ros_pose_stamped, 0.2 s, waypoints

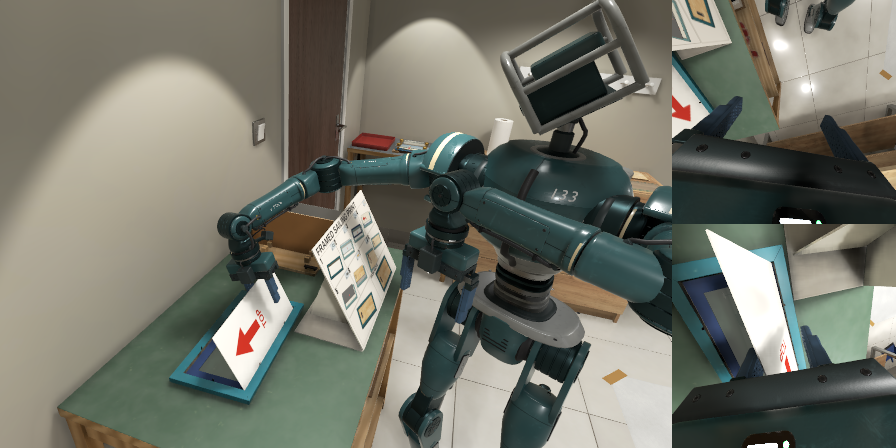R 448 -426 117, -24 22 -95, -50 81 31, 46. L 351 -31 310, 0 0 -100, 0 100 0, 110. Base. Camera 891 263 744, -62 -64 -45, -74 67 6
right_pose: {position: {x: 0.4482, y: -0.4263, z: 0.1173}, orientation: {x: 0.277, y: -0.947, z: -0.141, w: 0.084}}
right_gripper: {position: 0.0464}
left_pose: {position: {x: 0.3511, y: -0.0307, z: 0.3096}, orientation: {x: 0.000, y: 1.000, z: 0.000, w: 0.000}}
left_gripper: {position: 0.1100}
base: {forward: 0.0000, left: 0.0000, turn_left: 0.000}

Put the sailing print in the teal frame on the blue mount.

right_pose: {position: {x: 0.4511, y: -0.4303, z: 0.1144}, orientation: {x: 0.276, y: -0.948, z: -0.133, w: 0.083}}
right_gripper: {position: 0.0864}
left_pose: {position: {x: 0.3509, y: -0.0306, z: 0.3096}, orientation: {x: 0.000, y: 1.000, z: 0.000, w: 0.000}}
